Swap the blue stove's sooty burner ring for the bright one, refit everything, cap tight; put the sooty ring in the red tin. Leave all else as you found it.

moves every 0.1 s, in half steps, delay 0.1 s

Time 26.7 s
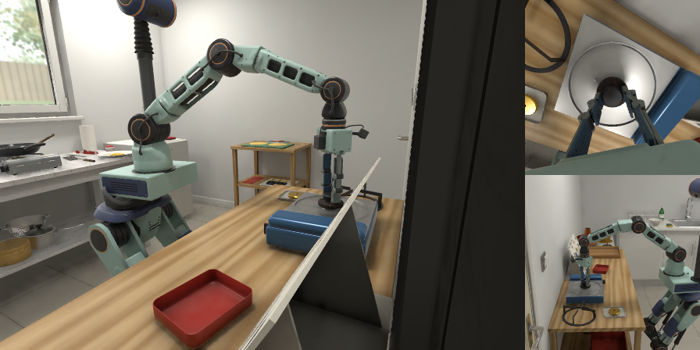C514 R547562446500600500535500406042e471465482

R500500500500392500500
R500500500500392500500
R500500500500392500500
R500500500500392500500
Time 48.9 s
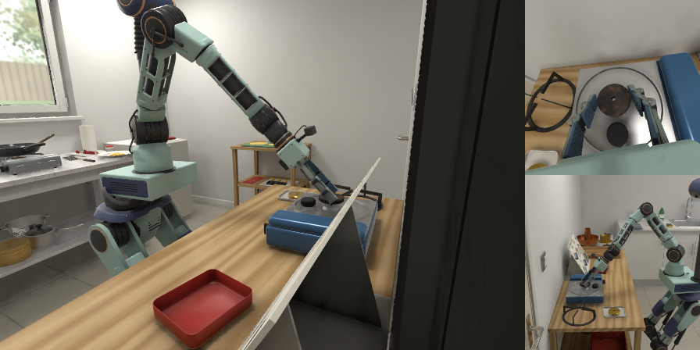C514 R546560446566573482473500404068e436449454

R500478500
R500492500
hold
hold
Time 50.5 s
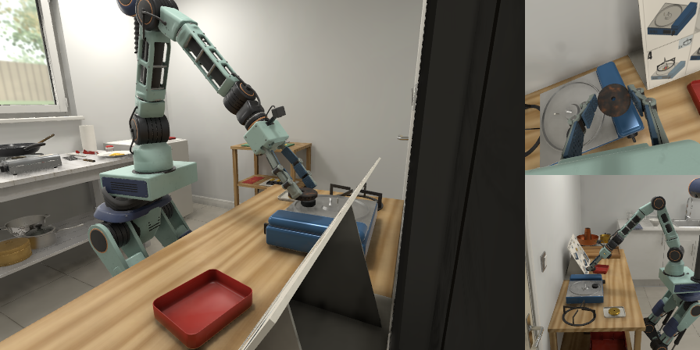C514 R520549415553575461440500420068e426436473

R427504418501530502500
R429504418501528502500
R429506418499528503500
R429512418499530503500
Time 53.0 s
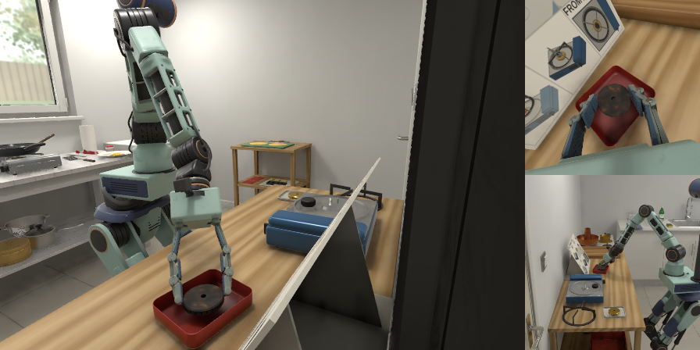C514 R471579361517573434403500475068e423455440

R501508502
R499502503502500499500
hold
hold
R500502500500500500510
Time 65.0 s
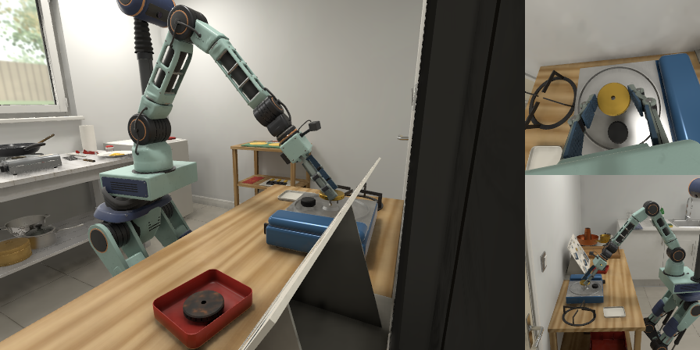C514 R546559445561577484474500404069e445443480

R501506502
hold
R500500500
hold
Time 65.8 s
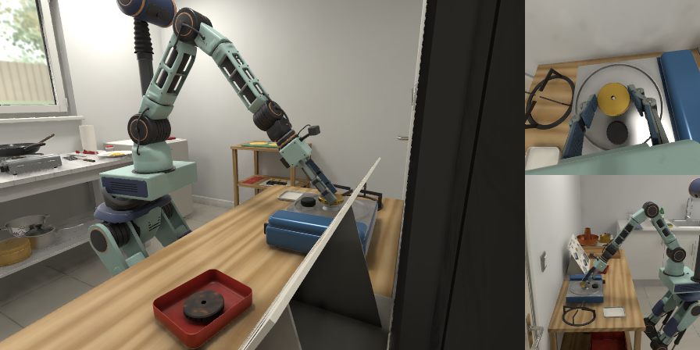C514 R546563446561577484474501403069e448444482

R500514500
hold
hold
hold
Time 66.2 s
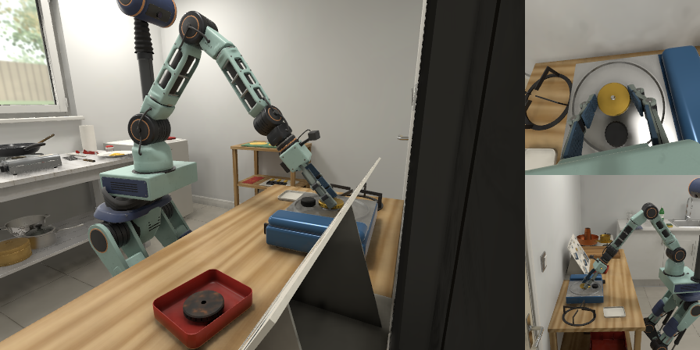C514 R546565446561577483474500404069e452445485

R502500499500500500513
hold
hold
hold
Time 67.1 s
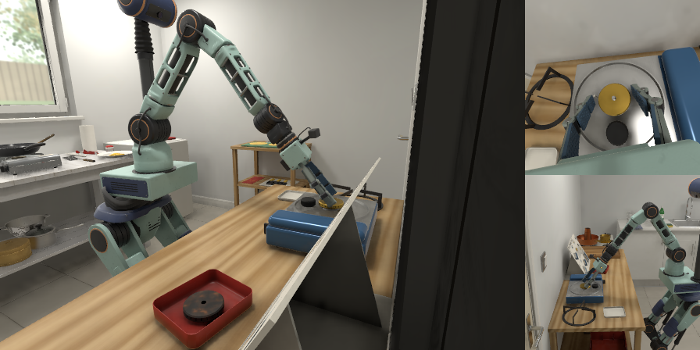C514 R545562446561577483474500404082e450444484

R497486497500502504500e454502410
R497482499502500506500e452508411
R495476504504500505500e460506438
R496478506504500505500e473504463
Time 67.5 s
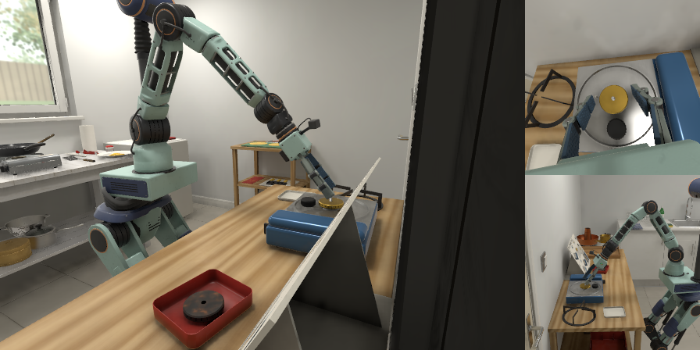C514 R544557446558579483472500404082e439443468

R498486505502500506500e484504474
R495488504502500506500
R494488502502500506500
R494486502503502507474
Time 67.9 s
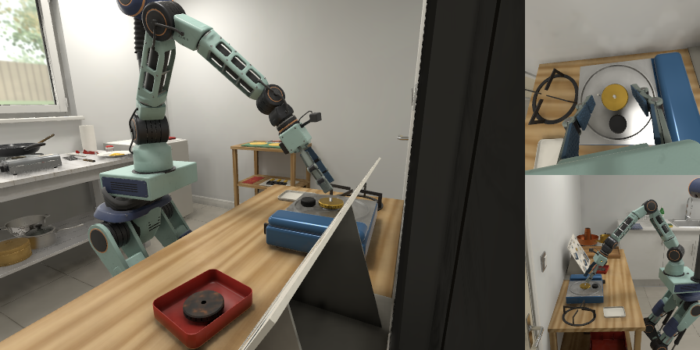C514 R543554447555582484472500404082e434444462

R489482504505504519500
R480480510509506529500
R476484511511506534500
R474490512511506534500
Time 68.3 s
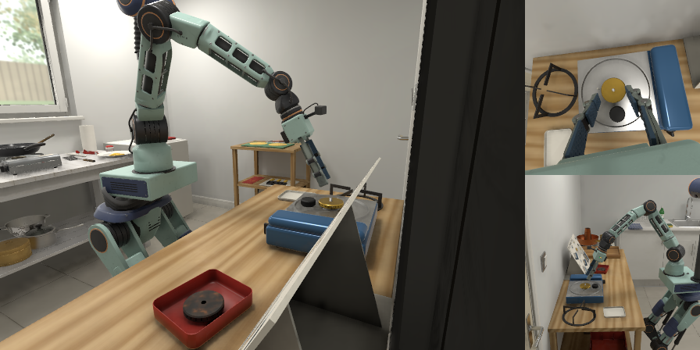C514 R540550448541590487469500405056e433446457

R477498513513506534500
R476502511513506534500
R478506510512506532500
R480510510511504530500
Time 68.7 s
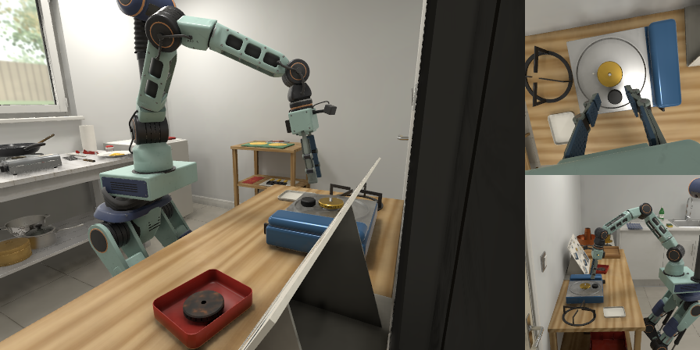C514 R534549451516599494465500406056e439451453

R484520508507504523500
R489528504504504516500
R494534502503502507500
R498536501
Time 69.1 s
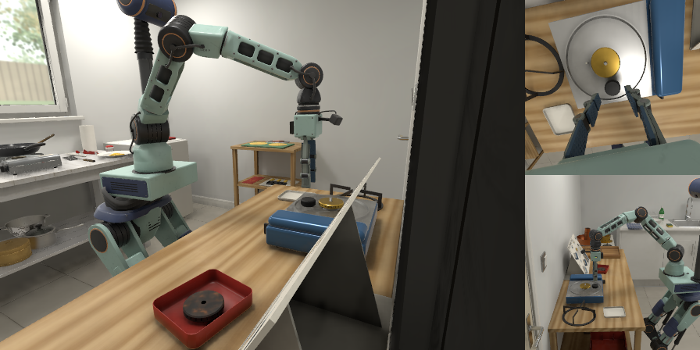C514 R531553452501600499463500407056e446457451

R500524500
hold
hold
hold
hold
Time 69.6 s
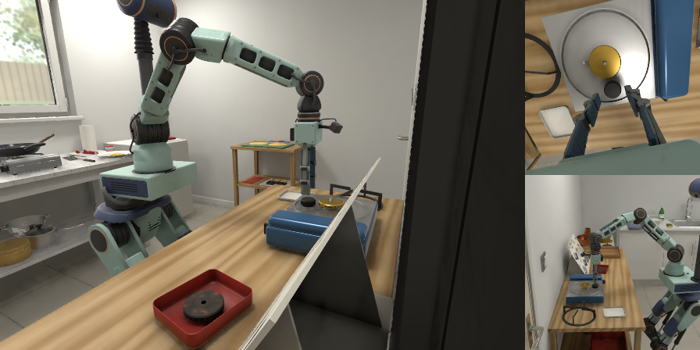C514 R531558452501600500463500407056e447459450

R500522500500500500497
R500544500500500500497
R500550500
R499538498
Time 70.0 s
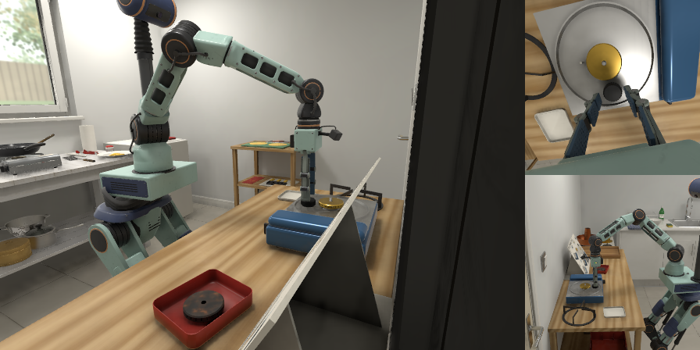C514 R531564452500600500463500407053e449461449

R500520500
hold
R500500500
R500500500500500500460
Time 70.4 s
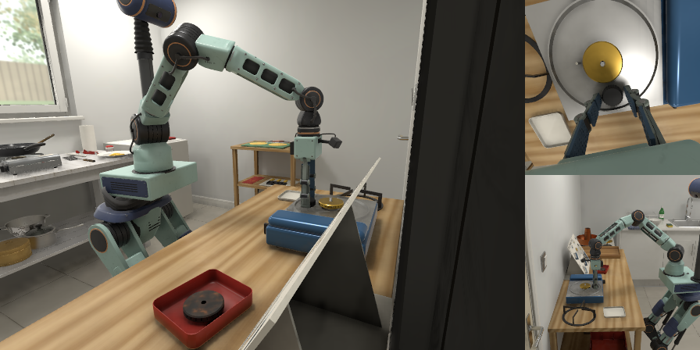C514 R531567452501600500462500407053e450463449

R500500500500500500460
R500500500500500500460
R500500500500500500460
R500500500500500500490
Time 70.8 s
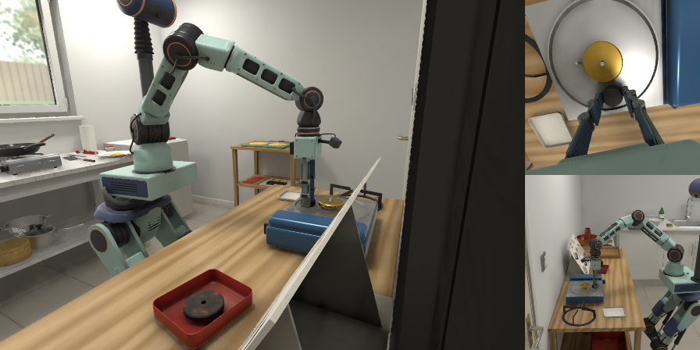C514 R531567452500600500462500407043e450463449

R500500500500500500490
R500500500500500500490
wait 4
R500474500
R502450499
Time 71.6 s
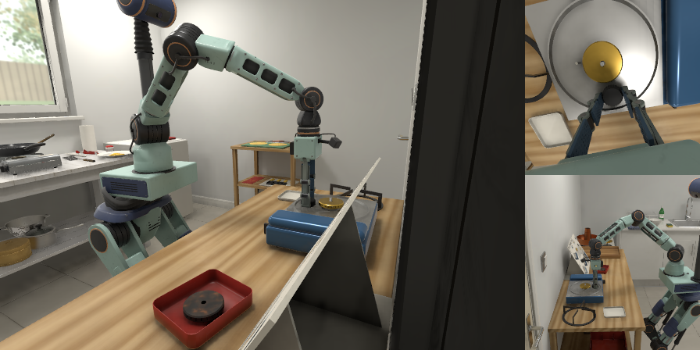C514 R531567452500600500462500407043e450463449

R506442498500498500500
R514454493501494502500
R535470485501488502500
R552486480500484500500
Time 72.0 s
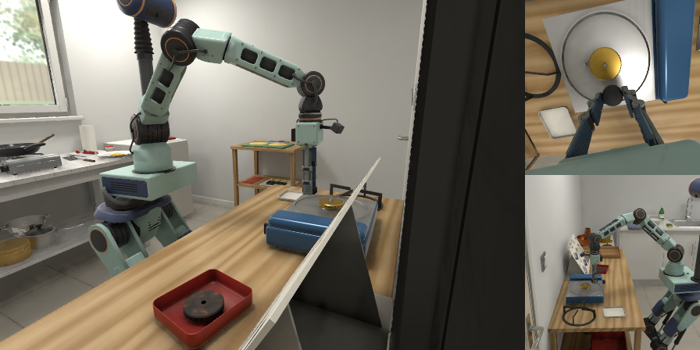C514 R533557452500600500464500407043e448460450

R557498476498482501500
R554502478497484499500
R539512483499488498500
R518518491499494498500
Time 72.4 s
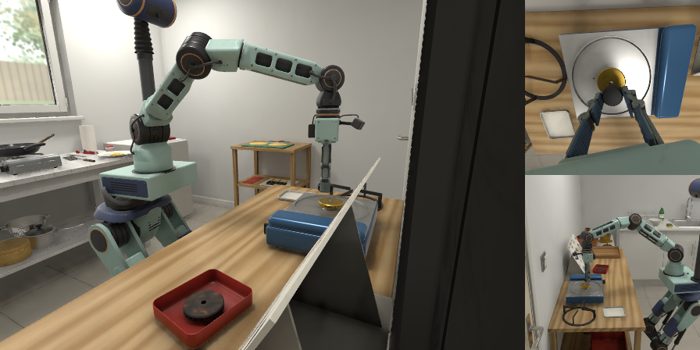C514 R544555447500600500476500403043e458469450

R507512495
R502504499
hold
hold
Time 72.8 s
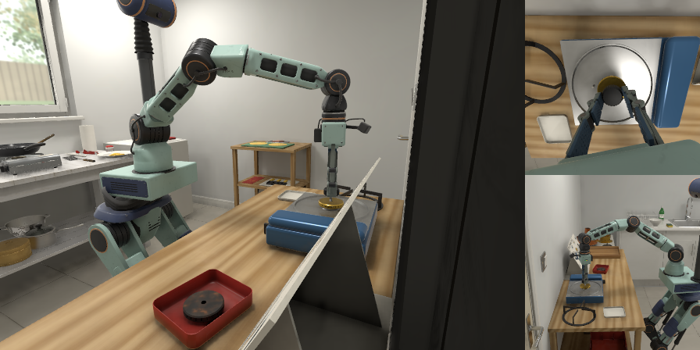C514 R547558446500600500479500402043e460472450

hold
R499506503
R499512503
R500514500
R500510500
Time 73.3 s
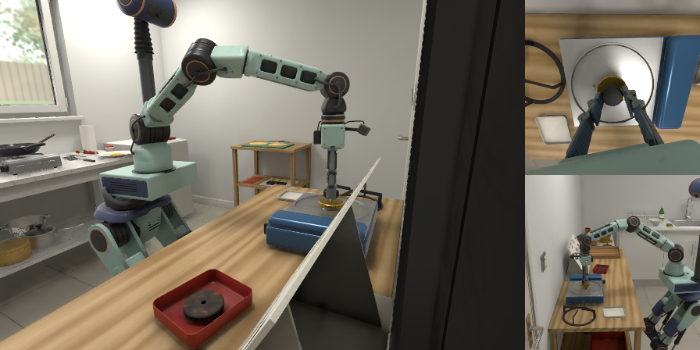C514 R547559446500600500479500402043e460472450

R500510500
R500510500
hold
hold
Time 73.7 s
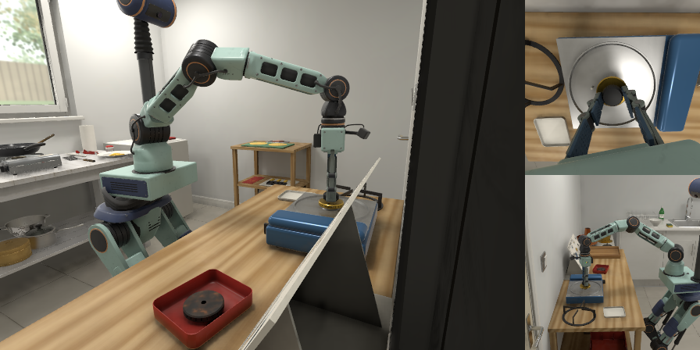C514 R546561446500600500479500402043e460473450

R500502500500530500500
R500502500500564500500e502496506
R500502500500586500500
R500504500502600499500
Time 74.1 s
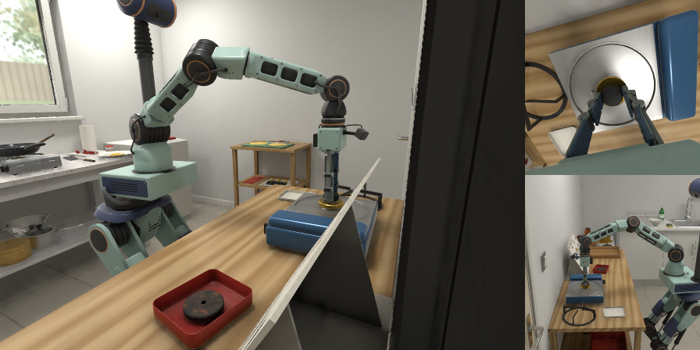C514 R547561446500600500450500414043e461472450

R500504500502604499500
R500502500502604499500
R500502500502606499500
R500504500501608497500
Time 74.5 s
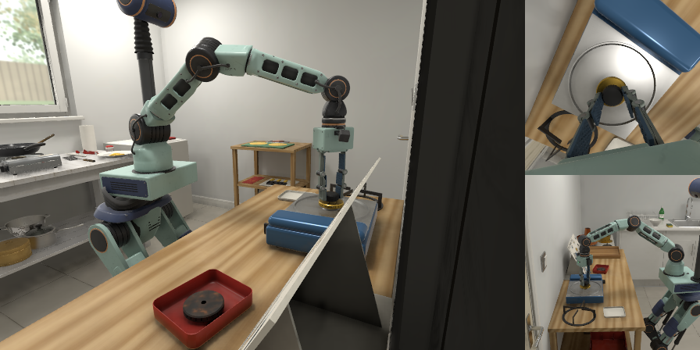C514 R547561446499600499403499474043e462470455

R500502500501608497500
R500502500501606497500
R500502500499608498500
R500502500499606498500
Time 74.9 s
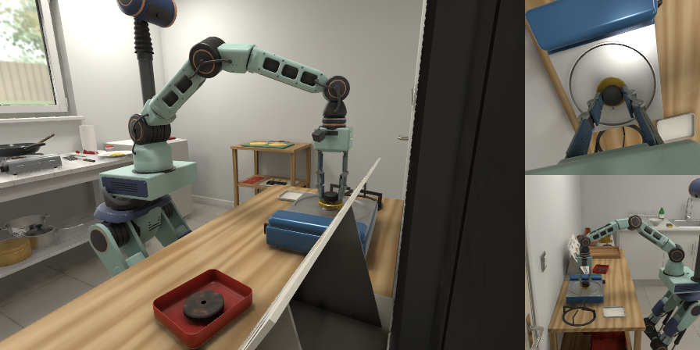C514 R547561446499600500414499552043e463468459

R500504500499608498500
R500504500499606498500
R500504500499606498500e504494516
R500504500500606500500
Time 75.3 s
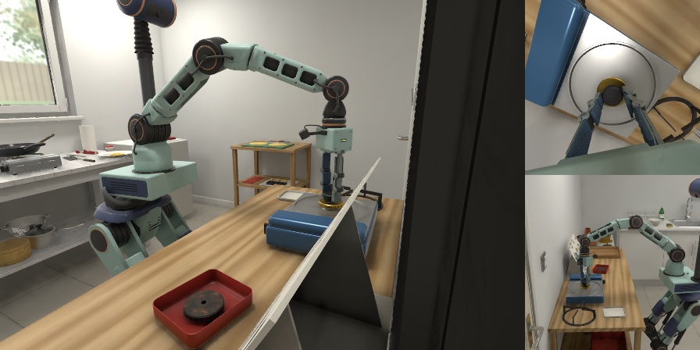C514 R547561446500600500479500598043e465466464

R500504500500606500500
R500504500500606500500
R500504500500606500500
R500504500500606500500
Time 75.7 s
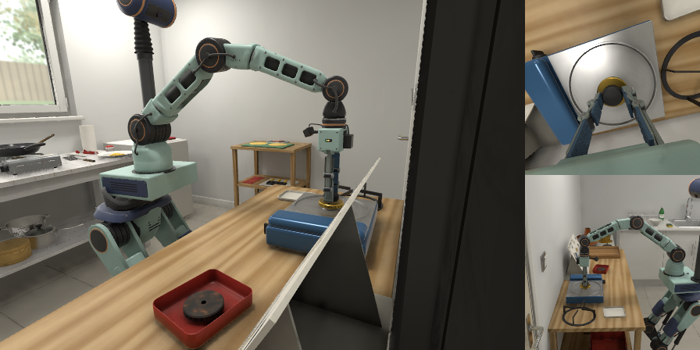C514 R547561446500600500555500583043e466465468

R500504500500606500500
R500504500499606498500
R500504500499606498500
R500504500501606497500
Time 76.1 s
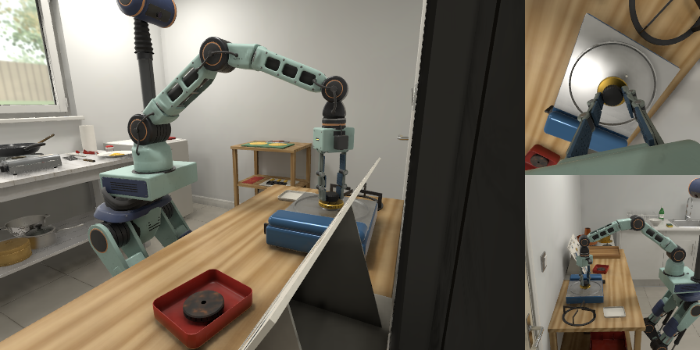C514 R547561446500600500598500518043e468464474

R500504500501606497500
R500504500499606498500
R500504500499608498500
R500504500499606498500
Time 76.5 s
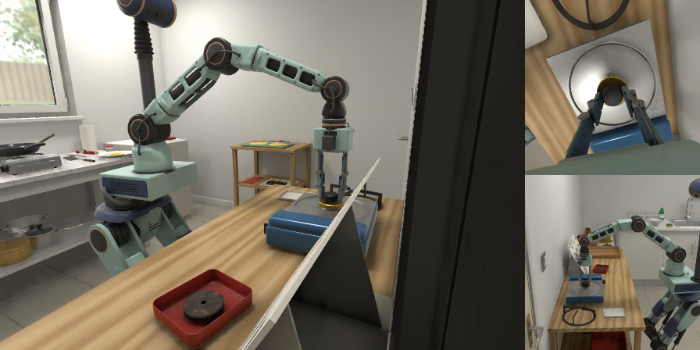C514 R547561446500600501581501442043e470465479

R500504500499606498500
R500504500499606498500
R500504500500606500500
R500504500500602500500e506504517
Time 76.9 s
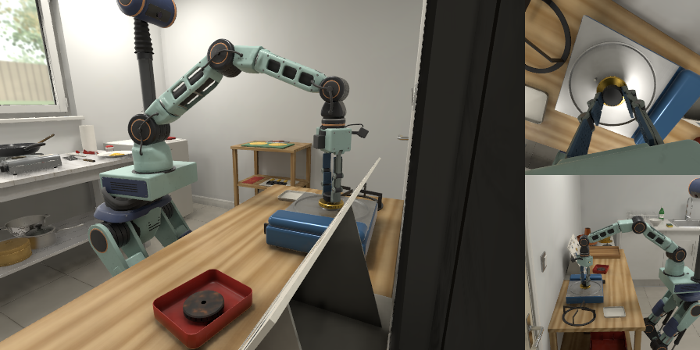C514 R547561446501600501514501401043e472465484

R500504500498580501500
R500504500500556500500
R498504501500542500500e514512531
R500498500500522500500
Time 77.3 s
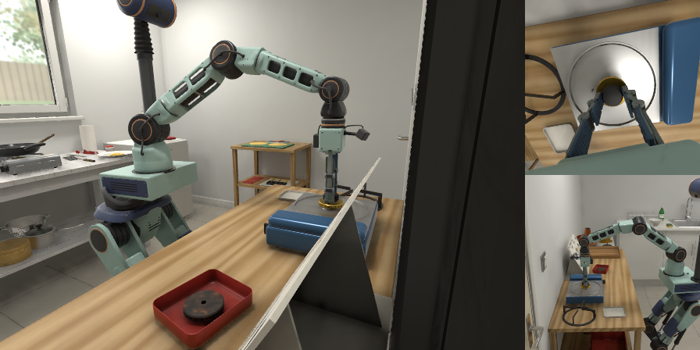C514 R547561446501600500461500408043e473466487

R500492500
R500492500500500500500
hold
hold
R500492500500500500512
